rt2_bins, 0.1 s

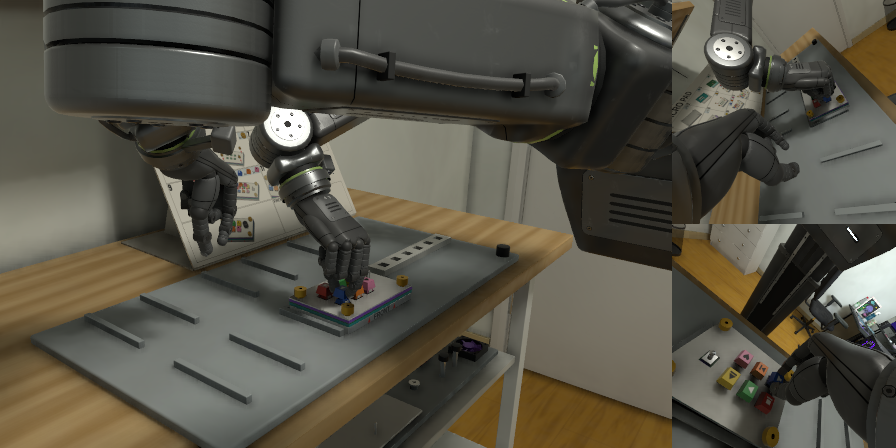R 380 98 57, 0 0 -100, -100 5 0, 3, tips 13 28 104, 13 50 105, 6 37 55, -8 34 49, -17 32 46. L 447 243 139, 0 0 -100, -32 95 0, 11, tips 12 -23 104, 12 -56 105, 6 -36 62, -8 -33 56, -18 -33 50. Base. Camera -41 673 361, 58 -76 -30, -79 -61 3

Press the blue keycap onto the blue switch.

0 128 127 127 128 128 128 255 128 128 128 128 128 128 128 128 128 128 128 128 128 128 128 128 128 128 128 128 128 220 128 128 128 128 128 128 128 128 128 128 128 128 128 128 128 128 128 128
